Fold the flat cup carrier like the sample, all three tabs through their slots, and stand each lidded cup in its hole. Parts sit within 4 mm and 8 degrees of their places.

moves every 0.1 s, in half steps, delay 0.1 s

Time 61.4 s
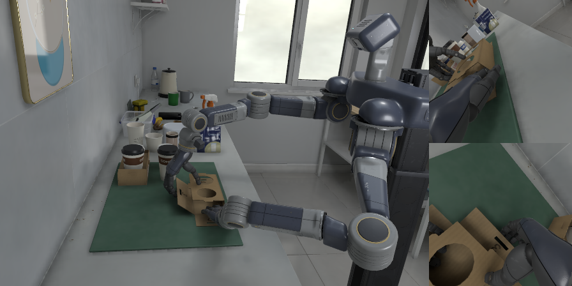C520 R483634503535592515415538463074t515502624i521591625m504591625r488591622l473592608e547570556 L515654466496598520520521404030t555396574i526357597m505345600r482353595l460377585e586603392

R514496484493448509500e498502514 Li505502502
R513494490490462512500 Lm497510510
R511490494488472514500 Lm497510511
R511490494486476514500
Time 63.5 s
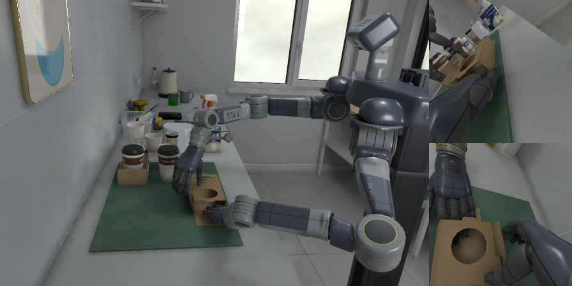C520 R488631498503600505451505413074t515503624i521592625m504591625r488591622l473592608e549576577 L517655466494598520529521407030t555396574i527357597m504346601r482353595l460377585e590603391

R502500502i500499501
hold
hold
R502498502498496500500i500498500 Lm498514514
R504498501496494501500t500501501 L504508501491502497500
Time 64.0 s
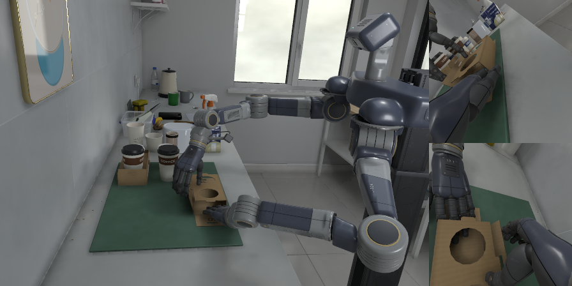C520 R488631498503600505451505413073t515503624i521592626m504591625r488591622l473592608e549576577 L517654466493598520529521407030t555396574i527357597m504346601r482353595l460377585e590603391

R506498501496490503500t500500501i500498500
R506498499496486503500i500498500 L504508499
R508498499496486503500 L504508499491502497500i503500500
R508498499496484501500
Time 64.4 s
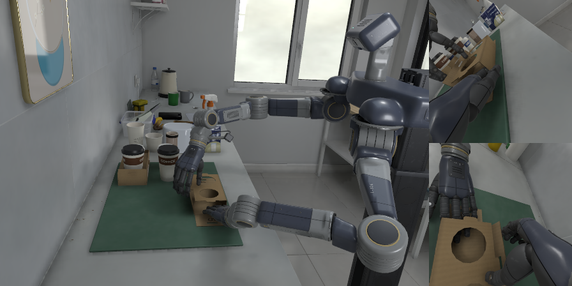C520 R488630497501600503457503410072t515504625i521590626m504591625r488591622l473592608e549577577 L517654466493598520529521407029t555396574i527358598m504346602r482353595l460377585e590603391

R508498501496484501500
R510498498496484503500t499499500 Li503499500
R510498500496484503500i501501499
R508498501496484501500 Li503499500
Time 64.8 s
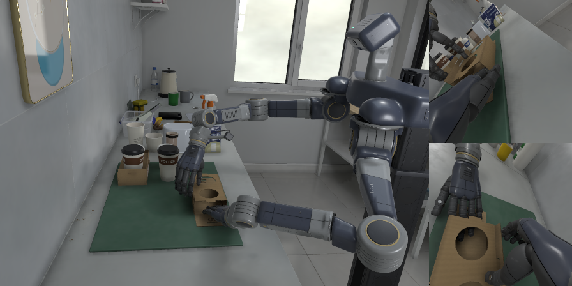C520 R490630497500600500468500405072t515504625i520589626m504591625r488591622l473592608e550579577 L517654466493598520528522406030t555396574i527357597m504346602r482353595l460377585e590603391

R508500501496488499500i502502500 Li502500500m497513512
R508500499498490500500
hold
Ri503502500 Lm498513512
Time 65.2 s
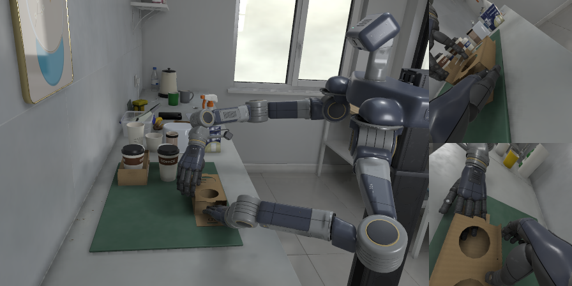C520 R490630497500600499477499403072t515503625i520590625m504591625r488591622l473592608e550581577 L517654467493598520528522406030t555396574i528355596m504347602r482353595l460377585e590603391

hold
Li501500500
R506498499t500502500i502497500m500496501r500496500l500495501 L504508499491502495500
R504492499500502500500t500510500i501489500m500488501r500488500l500489501 L497500496489508496500e467476499
R502486498500506500500i501489500m500488500 L489492496489514498500
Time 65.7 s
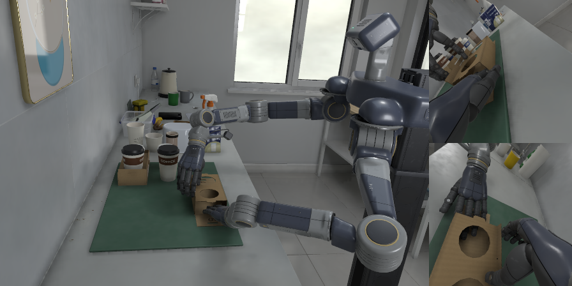C520 R490630497500600499476499403066t515506625i520588625m504586626r488586622l473585610e550581577 L517654466494598520526521406030t555396574i528356596m504347602r482353595l460377585e589602391

R498480498498510500500t500510500i501490500m500495500r500495500l500497499 L489486492491512497500
R496476503498514500500t500503500i500496500m500497500r500497500l500499499 L494484485493508497500i499499499
R502476510500518500500t500502500i500496500m500498500 L499486466
R507482519500522498500t501506499i500496499m500496499l500499500e504480526 L504488449m499509507
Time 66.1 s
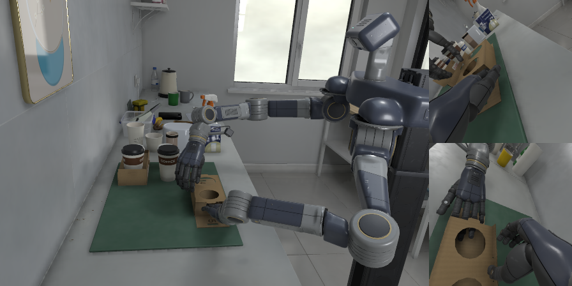C520 R490626496500600498468498405050t515514625i521579626m504579626r488579622l473580609e550579578 L515651464496598519519519404026t555396574i528355595m503355610r482353595l460377585e585600391

R514484536499530496500t502521496i500488498m500493498 L508486438m500507505r500501501
R521486557499536496500t500500499i500501500m500501500 L511478440496496501500m500505504r501501501e525478482
R526488577499540494500t499494501i500504501m500502501 L520462444494484499500m501501501
R528488589497542494500e539476581 L527444453493472497500m501499499
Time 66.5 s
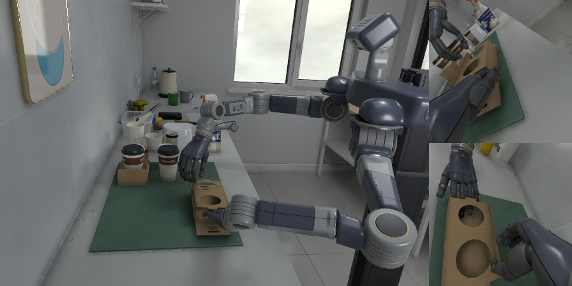C520 R493623508502600498443500418041t515520624i521576625m504577625r488578622l473580609e555574592 L517646449496599516525517405025t555396574i527355595m503358613r482355597l460377585e594595386

R526490591497542494500m500501500 L523434476491464497500m501494495r500501500
R524490587495540493500 L512432502489460498500m501491492
R517494582495536493500 L494434525489454498500m501492492e501426482
R508496578495532495500 L482438539490450500500m500494494e476412488
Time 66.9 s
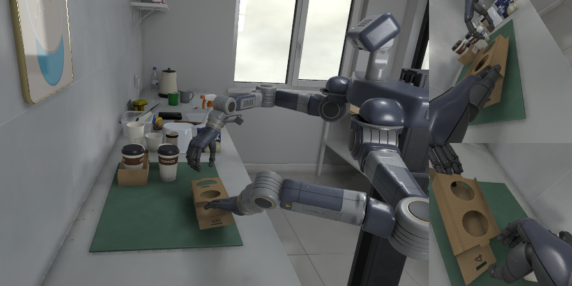C520 R498621527505600493421500438047t515516625i521578626m504578625r488578622l473580609e565570608 L519632447494600507553509416029t555396574i527355595m504350606r483356597l460377585e601583382

R503496572495530497500 L480456550492452501500r500499500e457410497
R503496568495528497500e536490537 L482474555494452501500e444436505
R504496564495524497500e533492531 L485484561496454501500e430466517
R503498558495520497500e531500528 L487490569496454503500e413478526
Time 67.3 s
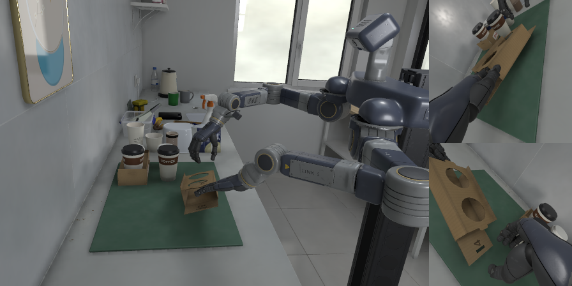C520 R498620540506599489411500454047t515516625i521578626m504578625r488578622l473580609e571568615 L515625457493600500576505436031t555396574i527355595m504347602r482355597l460377585e593570382

R502498552496518499500e528502524 L485494571494454503500
R501498555496520499500e528500522 L479494582492452503500
R501498559495520497500e530502522 L473492599492446501500
R501498561495520497500e529502520 L469492610492442501500
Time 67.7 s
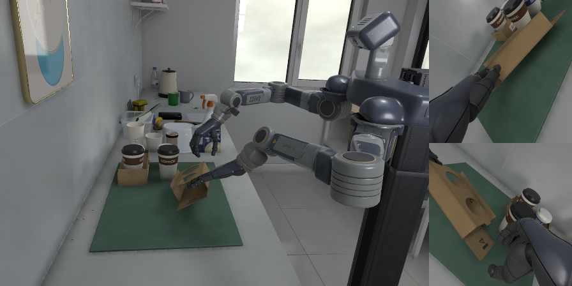C520 R498620553505599484405500470047t515516625i521578626m504578625r488578622l473580609e580568622 L510624476493599491595504470031t555396574i527355595m504347602r482355597l460377585e561567397

R501498557496520499500e527504518 L465492613490442502500
R502498548496516501500e527504514 L468494604492448501500
R504498536496512501500e518502509 L476494581494462501500
R503498522498508498500 L486498551496476501500
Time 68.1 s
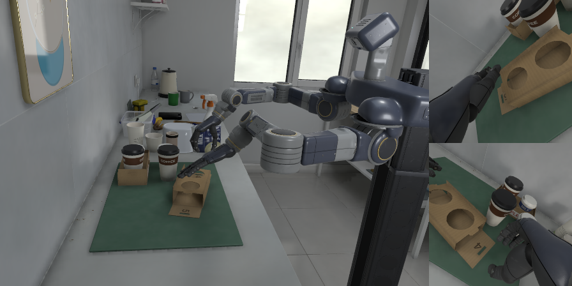C520 R498620563504598480402500481047t515516625i521578626m504578625r488578622l473580609e585569625 L504623496497599484600503505031t555396574i527355595m504347602r482355597l460377585e541566423

L495498521
L500500502500498500500
R501498496
hold
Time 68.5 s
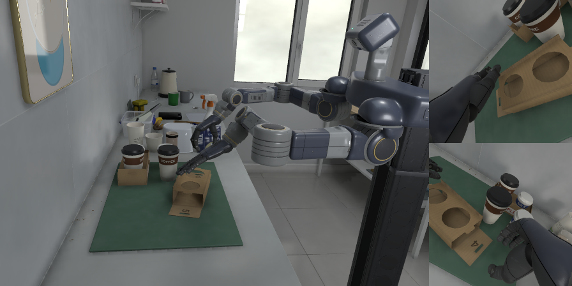C520 R498619565504598479401501484047t515516625i521578626m504578625r488578622l473580609e587569626 L502623501499598482599504512031t555396574i527355595m504347602r482355597l460377585e537567435

hold
hold
R502498498
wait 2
R502498498
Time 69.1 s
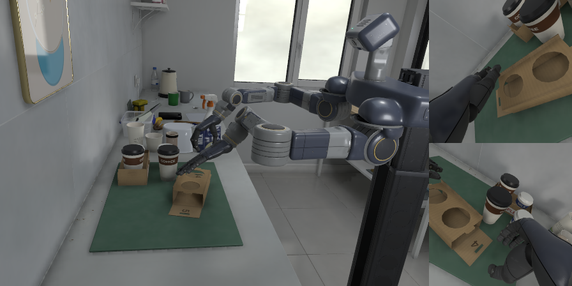C520 R498619565504598479401501484047t515516625i521578626m504578625r488578622l473580609e587568626 L502623501499598482599504512031t555396574i527355595m504347602r482355597l460377585e537567434

Lt507504501i499501501
Lt527527512i498504504m500503502r500502501
Lt527560529i496510509m500508504r502503502l502499500
Lt501590538i495512509m500519505r504509505l505498499
Lt455601527i496510507m500518503r504508504l508498499
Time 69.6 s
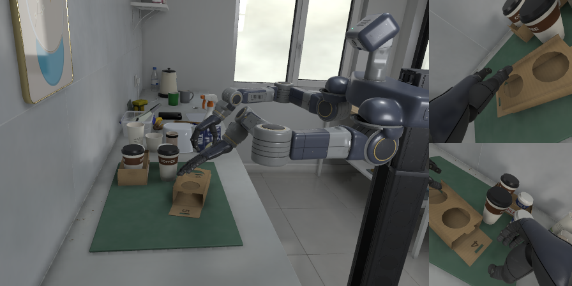C520 R498619565504598479401501484047t515516625i521578626m504578625r488578622l473580609e587568626 L502623501499598482599504512064t583437595i524362602m504354606r484358599l461376584e537567434

Lt437582505r503509504l507499499
Lt449546493m500504500
Lt474521489i500501500m500501500r501503501
Lt492508493
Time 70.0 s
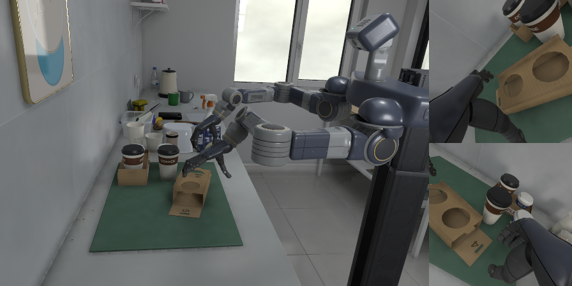C520 R498619565504598479401501483047t515516625i521578626m504578625r488578622l473580609e587568626 L502623501499598482599504512096t521532612i521370607m504369608r487368604l469375584e537567434

Lt495503496
L495498505500504500500t499501499
L482498515500510500500t499500499
L466498528500518500500
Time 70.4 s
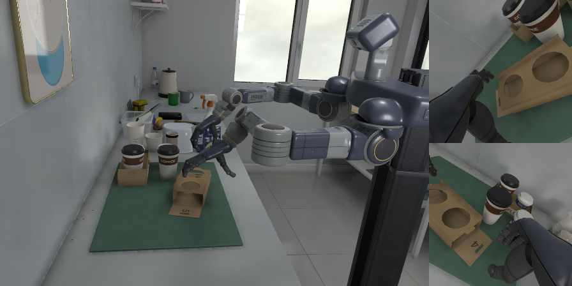C520 R498619565504598479401501483047t515516625i521578626m504578625r488578622l473580609e587568626 L502623501498598482599504511096t515536607i521370607m504369608r488369605l469375583e537567435

L451500538500526500500e495496519
L448498541502528500500
L457498535502524502500
L473500522500516502500
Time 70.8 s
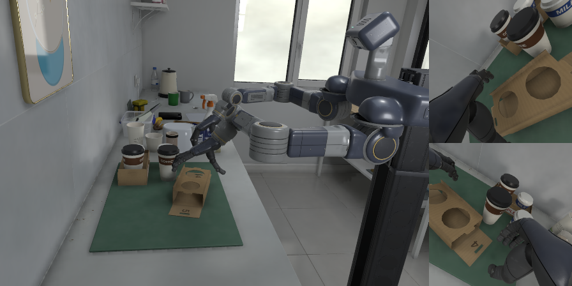C520 R498619565504598479401501483047t515516625i521578626m504578625r488578622l473580609e587568626 L492623509496598482600503494096t515536606i521370607m504369608r488369605l469375583e536566438

L489498508500506502500
hold
hold
hold
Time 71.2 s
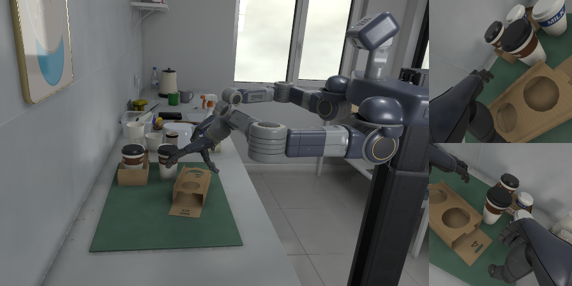C520 R498619565504598479401501484047t515516625i521578626m504578625r488578622l473580609e587568626 L488623512494598483599503487096t515536606i521370607m504369608r488369605l469375583e536567440

hold
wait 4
L501506496t500495505i500505504m500506504r500506505l501504505
R502500502 L501514496
R503500504 L501524496500500498500i500504504m500505504r500506505
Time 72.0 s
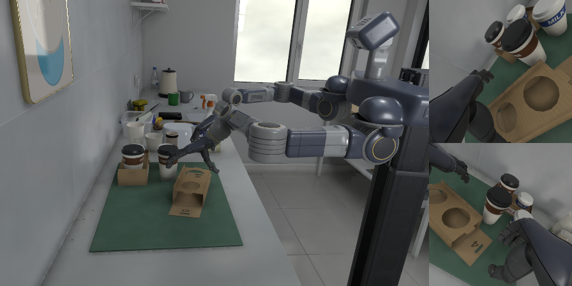C520 R498619565504598479401501483047t515516625i521578626m504578625r488578622l473580609e587568626 L488624512494598483599504487096t515534608i521373609m504372610r488372607l470377586e536568439

R503498506 L501530496t500498503i500504504m500504504r500505504l501503503
R503498508500500502500 L501534496t500498502i500504504m500504504r500505504l501503504
R504498510 L501532494t500497502i500505504m500505504r500505504l501503503e500510500
R504498512 L501526494500500498500t500497502i500506504m500505504r500506504l501504504e500506500
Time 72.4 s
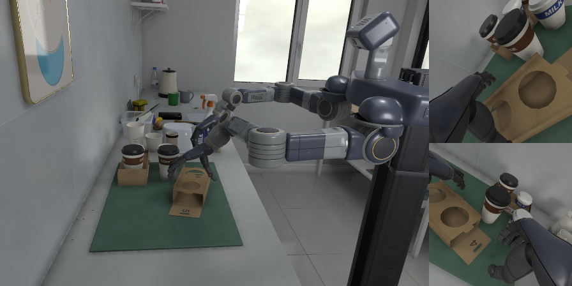C520 R498619567504598479401500484047t515516625i521578626m504578625r488578622l473580609e588569626 L488630511495598483599503487096t515531612i521377613m504377615r488378612l471380590e536571439

R504498512 L501516496t500497502i500506504m500505504r500506504l501505505
R504498512 L502508498t500497502i500506504m500505504r499506504l500505504
R504498512 Lt500496502i500505503m500506503r499505503l500505504
R502498512 Lt500496502i500505503m500506503r500505503l500505503
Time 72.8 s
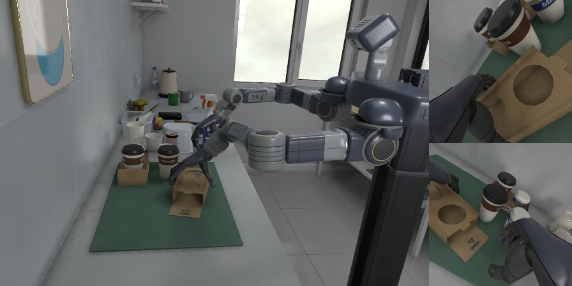C520 R499619569503598479401500483047t515516625i521578626m504578625r488578622l473580609e589570627 L488634510496598483599502487096t515526615i521384618m504384620r488385617l472387596e536572439

R502498510 Lt500495503i500505503m500506503r500505503l500505504
R503498508 Lt500496503i500503502m500505503r500505503l500505504
R503498506 Lt500496502i500499499m500505502r500506501l500504503
R503498504 Lt500496502m500505501r500506500l500505503
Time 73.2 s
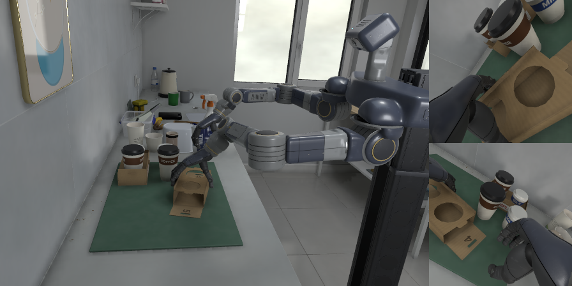C520 R499619572503598479401500484047t515516625i521578626m504578625r488578622l473580609e591570628 L488634511496598483599502487096t515520619i521389621m504392624r487392621l472394601e536572439

R503498504 Lt500494503m500505501r500505500
Lm500506501r500506500
Lt500495503m500506501r500506500
Lt500499500i500499500m499500500r500499500
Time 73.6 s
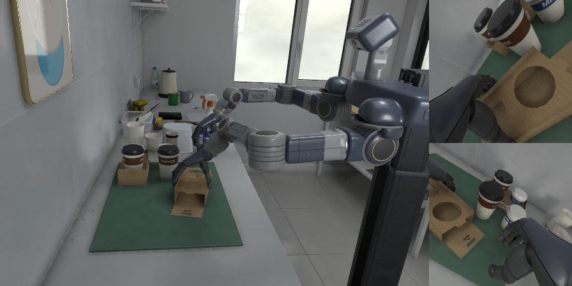C520 R499619573503598479401500483047t515516625i521578626m504578625r488578622l473580609e591571628 L488634510496598483599502487096t515516621i521387620m504398626r487399621l472398604e536572439

Lt500491502i500503501m500501500r500497500
Lt501483504i500507503m500503500
Lt500479504i500510503m500506500r500501501
Lt500482504m500508501r501505501
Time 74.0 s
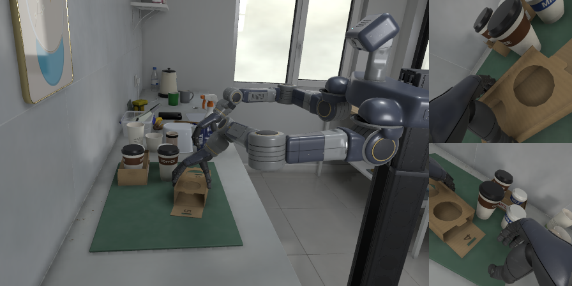C520 R499619573503598479401500483047t515516625i521578626m504578625r488578622l473580609e591571628 L488634510496598483599502487096t515512622i521390621m504396625r487396621l472398604e536572439

Lm500509501r501507502
hold
Li500505502r500505501
Lr500504501
R502500498
R499502494500506500500
R494504491498516500500e489486496
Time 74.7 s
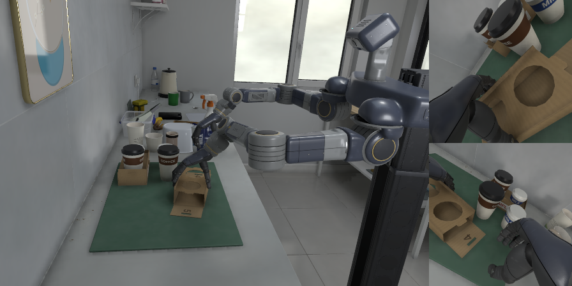C520 R499619573503598479401500484047t515516625i521578626m504578625r488578622l473580609e591570628 L488634511496598483599501487096t515513622i520391622m504397625r487397622l472398604e536572439

R492508485496524501500 L503496495504500501500
R489512480496530501500 L507490491508498501500
R491512469496530501500 L513482480514496500500
R494508460496524501500 L520474471518494499500t498482503i501505502
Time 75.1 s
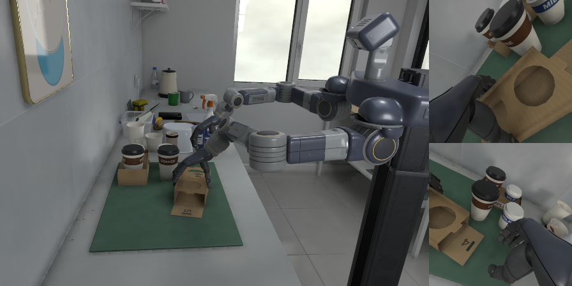C520 R497621570500597477400500500047t515516625i521578626m504578625r488578622l473580609e589568627 L488633510496599485599502488096t515513623i520391622m504397625r487397622l472398604e536572437

R502502449496514501500 L528468461522490499500
R507496444498502500500e471492482 L535466454526488498500
R512480437498494500500e471482480 L539466449528488500500
R513462431498492500500 L540468447530486499500
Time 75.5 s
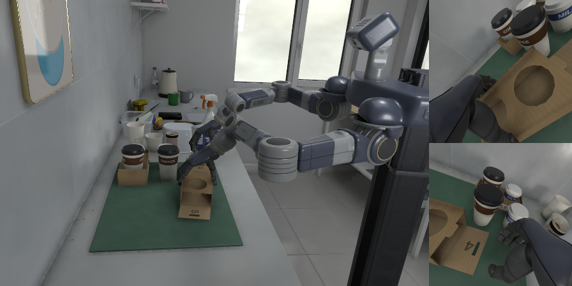C520 R496622560497597475401500511047t515516625i521578626m504578625r488578622l473580609e583567624 L494627503498600501600502495096t515512623i521390621m504396625r487397622l472398604e541573423

R515452429498492500500 L539470449530488499500t497484503i501507502m501510501e554516421
R516450435498490500500 L535476454528490500500e556518430
R514450445498492500500 L526484461524492500500e553524441
R511454454500494500500 L519492469522494501500e551530451
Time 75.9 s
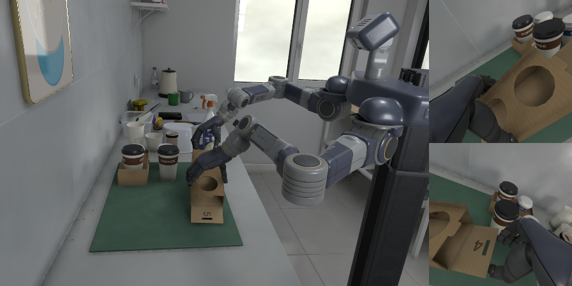C520 R499612544499596473400500504047t515516625i521578626m504578625r488578622l473580609e576560618 L502620492496597526600503505096t514513622i521392622m505397626r488397622l472398604e556578403

R507450456 L510496476525498502500i501504501e552534459
R505448455 L505500479527500502500
R507452454 L505506479527500502500
R507458454t501500500 L505510479525500502500t500483503i500504502
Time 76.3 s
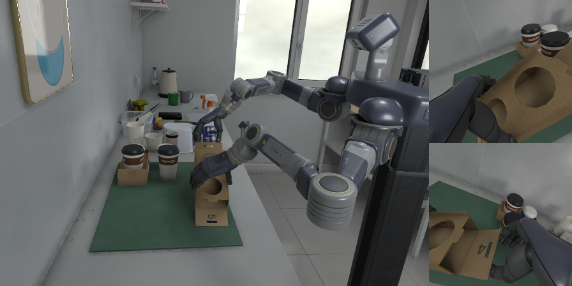C520 R500601534499596473400499502047t514516625i521578626m504578625r488578622l473580609e571554613 L504619487494590543600503507096t513513622i521392621m505397626r488397622l472398604e568587395

R505468457 L505514481525500502500
R506478459 L503518483523500502500
R504484463t502499500 L504518485518500501500
R505488469e484488476 L502514488514500502500e532518495
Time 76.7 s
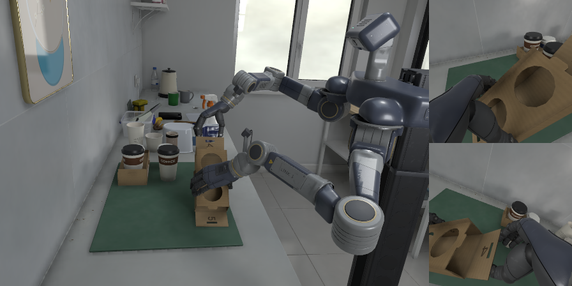C520 R501595526499596473400500502047t514516625i521578626m504578625r488578622l473580609e568552608 L504622484493582557600503508096t514512623i521390622m505396626r488396622l472398604e578594392

R504490475e487488480 L503508493
R504490477e489492483 L502504498502498500500
R504490471e486492478 Lt500484503i501506502m499510501
R505490465t501500499
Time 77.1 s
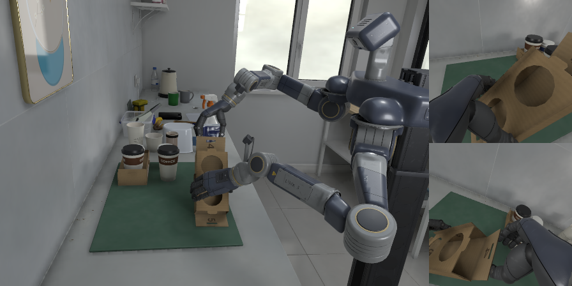C520 R502593519499596473400500502047t515516624i521578626m504578625r488578622l473580609e564549603 L504624482493578563600503508096t514512623i521390622m505396626r488396622l472398604e583597391

R506494463 L502498500500500500500
R507500465
R505502481t501499500 L503500504498500500500
R502506502 L501500506494500501500
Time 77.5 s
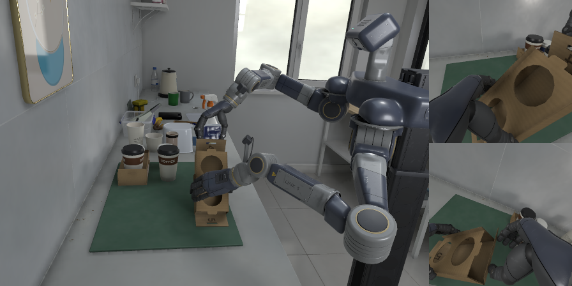C520 R502592511499596473400500502047t515516624i521578626m504578625r488578622l473580609e561548597 L504624482493577563600503508096t515512623i521391622m504396626r488396622l472398604e583597391

R499514533t501499501 L502500514486500498500
R497526561500500500500e523516541 L501500522475500498500
R495546582502500500500e533526556 L499502533465500497500
R494566592e540538562 L498506537459498496500
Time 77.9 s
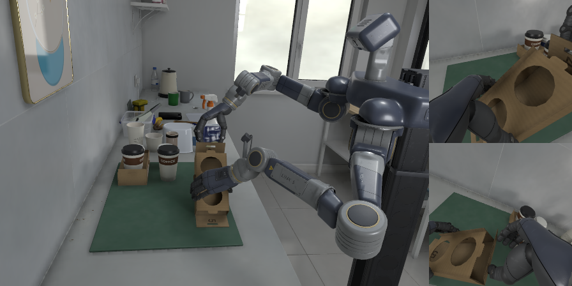C520 R501597520499596474400500502048t515515624i521578626m504578625r488578622l473580609e565551606 L504625485494585552600502507096t515512623i521391622m504396626r488396622l472398604e572592394

R496586592e539552557 L498510539453498497500
R495596584t500501500e538558551 L498512541451500498500
R497602571502500500500e530558536 L500518538451500496500
R499602557e524558527 L499520535451500496500
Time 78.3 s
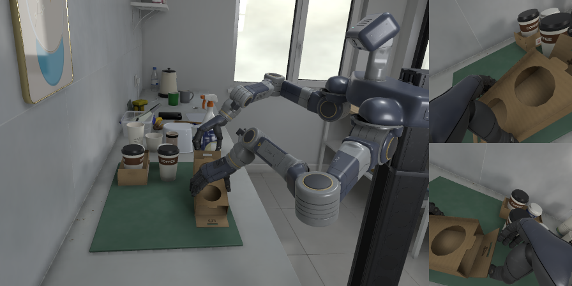C520 R500613536500597474400500502048t516515624i521578626m504578625r488578622l473580609e572560615 L504627491496597524600502507096t515512623i521391622m504396626r488396622l472398604e555583405

R498596541e515552516 L500522528455500497500
R500582528502502502500t499500500 L499522522463500498500t499485503r499505501
R501556518 L501516516473502498500
R502528510502500500500 L502510510482502499500
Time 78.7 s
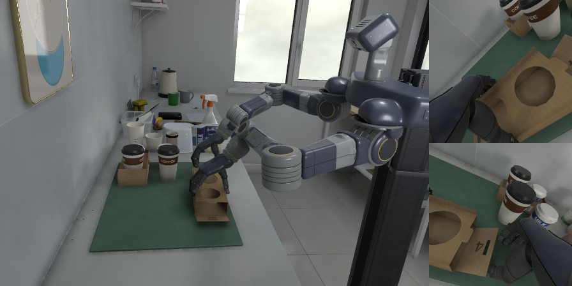C520 R499636547499597475400500502047t515516624i521578626m504578625r488578622l473580609e577573619 L503633497499599488600502507096t515512623i521391622m504396626r487397622l472398604e540576427

R501512504
R502502500
R502498498 L504504499500500500500
hold
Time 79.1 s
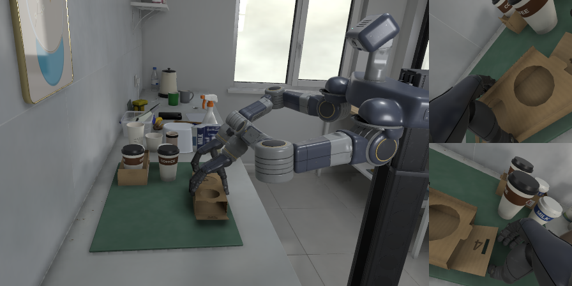C520 R499639548500597476400500502047t515516624i521578626m504578625r488578622l473580609e577574619 L503633497499598483600502506096t515513623i520391622m504397626r487397622l472398604e539575430

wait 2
L504502497t499492502i501503501m500505501r500503501
L504500497t500499500i500500501m500500501r500500501
Lt500501500i500498499m500499500r500498500l500498499
L503500495502500500500t500503499i500498498m500497499r500497500l500497498
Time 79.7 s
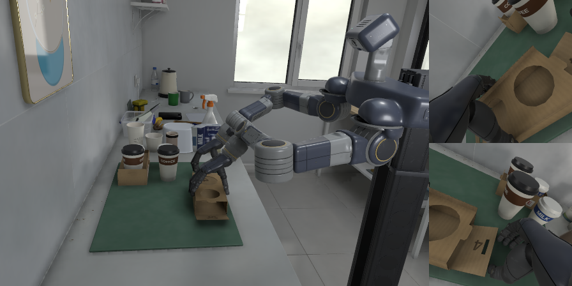C520 R499639548500597476400500502047t515516624i521578626m504578625r488578622l473580609e577574619 L503633497499598482600502506096t515514622i520389621m504395626r487396622l472398603e539575430

L505498479506498501500t500503499i500497497m500496498r500496499l500496497
L505494457512498500500t500506497i500492494m500492495r500491495l500493495e525500441
L507490432520496501500t500508496i500493496m500493496r500492495e546502408
L509488416524494500500t500504497i501497499m500495497r501494496l500494496e564510395
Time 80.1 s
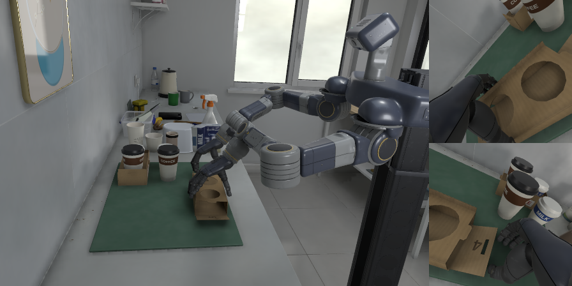C520 R499638548500597476400500502047t515516624i521578626m504578625r488578622l473580609e577573619 L504633489500600491600501508096t515521619i520382616m504388622r487387618l472393600e544576418

L509490426522494501500i501502502l500496497e565510409
L508492446516496499500i500505503m500499499l499496497
L504494471508498501500t500499500
hold
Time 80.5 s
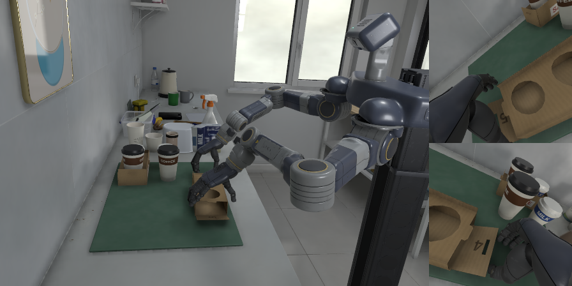C520 R499638548500597476400500502047t515516624i521578626m504578625r488578622l473580609e577574619 L505631478500600503599500512096t515521618i521385618m504386621r488385617l472390598e554577404

Li500500501
L502500502
hold
hold
L505500479504498499500t500493504i500510505m500508505r500508505l500512507
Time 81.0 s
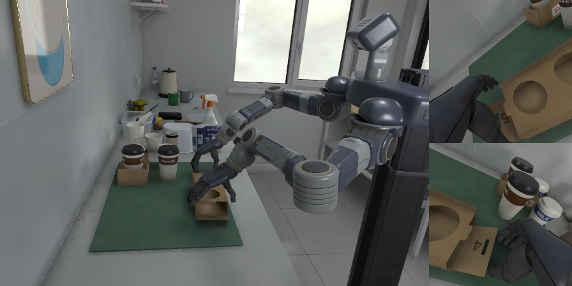C520 R499638548500597476400500502047t515516624i521578626m504578625r488578622l473580609e577574619 L505631477499600504599500512096t515521618i521385619m504386620r488385617l472389598e556578403

L507502454510494500500t500489506i500514506m500511505r500511505l500514509
L509506432514492502500t500489506i500514505m500512504r500512504l500512506
L510508421517492503500t500490503i500510502m500511501r500511501l500509504e588520442
L510510436514494502500t500490501i500511500m500512500r500512500l500505502e576514456
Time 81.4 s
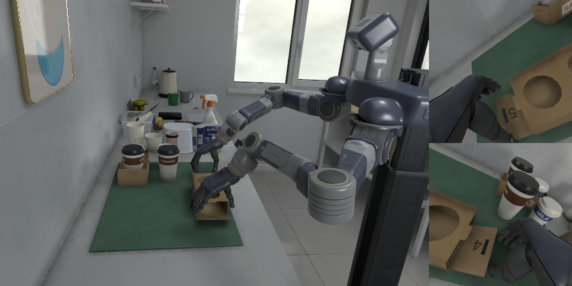C520 R499638548500597476400500502047t515516624i521578626m504578625r488578622l473580609e577574619 L506632467498599511599500516096t515510624i521400625m504397625r488397622l472404607e570581392

L506512461509496503500t500488501i500510500m500512500r500512500l501504502e549508474
L503520483i500504500m500505500r500505500e521514493
L501524496i500503500m500504500r500504500e506516501
R502498500502500502500 L502524502i501500500m500501500
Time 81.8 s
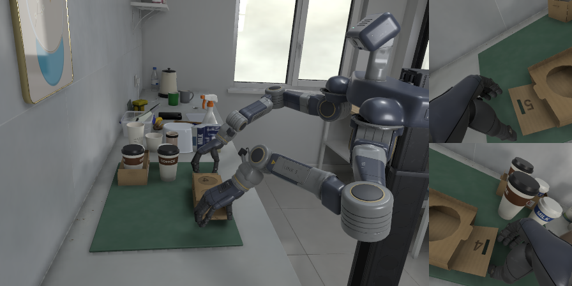C520 R499638548500597476400500502047t515516624i521578626m504578625r488578622l473580609e577574619 L507635460496598517598500518073t515497626i521410626m504409625r488409622l473410609e577583389

R501498496504500501500 L502520502t500501500i500505500m500504500
R501498494508500501500 L502512502t500500499i500501500m500501500
R501496494510500500500 L501504504t500498500i500501500m500501500
R503496491 L500498510t501489500i500504500m500503500
